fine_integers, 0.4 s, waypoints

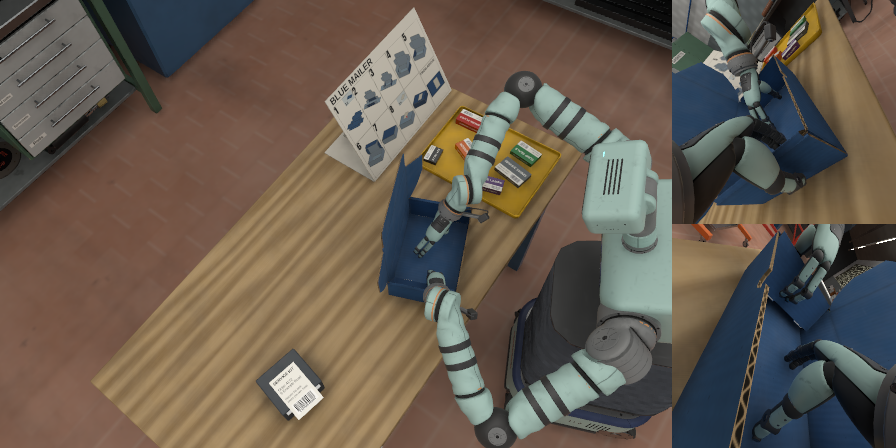R 555 -39 12, 17 -7 -98, 52 86 2, 81, tips 9 -9 103, 17 89 104, 3 86 105. L 524 121 45, 11 0 -99, -23 97 -2, 39, tips 13 -15 105, 18 -66 105, 3 -68 105. Base. Camera 497 679 1423, 20 -45 -87, -96 -25 -10
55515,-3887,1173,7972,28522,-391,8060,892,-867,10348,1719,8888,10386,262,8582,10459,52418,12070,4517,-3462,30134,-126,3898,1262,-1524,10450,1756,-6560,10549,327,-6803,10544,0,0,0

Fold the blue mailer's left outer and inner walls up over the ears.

55613,-4084,46,7977,28598,-393,8060,1309,-928,10355,1754,8829,10425,365,8969,10505,52335,12611,4233,-3455,30157,-143,2574,1266,-2041,10335,1756,-5876,10474,325,-5990,10460,1,6,-1
